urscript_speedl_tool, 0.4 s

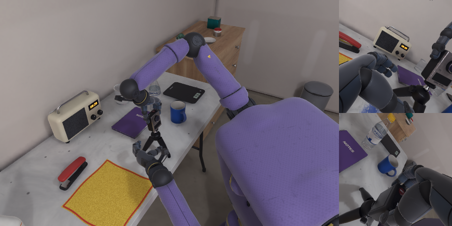R -70 608 777, 17 98 -9, 50 -1 86, 52, tips 18 7 106, 26 74 106, 7 74 106. L -80 697 688, 21 30 93, 98 -1 -22, 73, tips 17 4 106, 26 -85 107, 7 -85 107. Camera 812, 0 61 79, 100 0 0

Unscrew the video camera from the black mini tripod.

speedl(in_tool([-0.004, -0.027, 0.018, 0.00, 0.00, 0.00]), a=5) # right
rq_move(141) # right
set_thumb([-0.001, 0.003, -0.001]) # right
set_index([0.000, -0.002, 0.000]) # right
set_middle([0.000, -0.003, 0.000]) # right
speedl(in_tool([0.015, 0.013, 0.123, 0.00, 0.00, 0.00]), a=5) # left
rq_move(67) # left
set_thumb([0.000, -0.005, -0.002]) # left
set_index([0.000, 0.011, 0.000]) # left
set_middle([0.000, 0.015, 0.000]) # left
